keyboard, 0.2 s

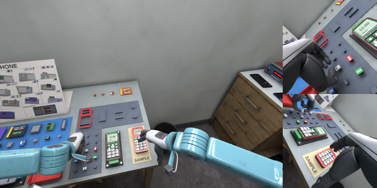R 34 547 228, -17 98 -7, -63 -6 77, 96, tips 15 -12 123, 21 106 124, 4 106 125. L -254 599 254, 0 100 1, 20 1 -98, 4, tips 18 -33 107, 18 -61 108, 6 -43 74. Base. Camera 1455, 0 71 71, 100 0 0

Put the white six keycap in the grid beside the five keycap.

L> f5 w3 z2 thumb 0 1 0 index 0 -1 0
